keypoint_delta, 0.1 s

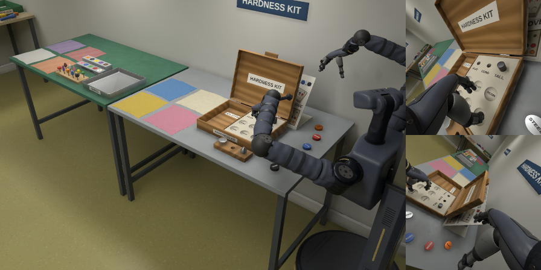R 625 763 1722, 0 100 0, -69 0 72, 96, tips 15 -12 123, 21 106 124, 4 106 125, -13 107 122, -28 104 102. L 289 992 1635, 0 100 0, 32 0 -95, 54, tips 15 -12 124, 24 -81 125, 7 -81 125, -10 -40 66, -22 -39 59. Base. Camera 1123, -1 55 84, 100 1 0

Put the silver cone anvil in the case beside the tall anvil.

R500500500 L473501465502500495499501504t500500500i500500500m500500500r500500500l500500500 B500500500
